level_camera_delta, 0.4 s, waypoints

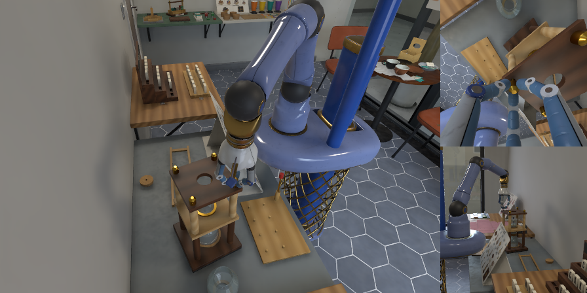R 46 481 441, -1 99 13, -74 -10 66, 12, tips 0 -14 146, 13 7 146, -12 7 146. Base. Camera 815, 1 64 77, 100 -2 0

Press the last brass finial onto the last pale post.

R500511500500500500488t500511495i486492492m512492493
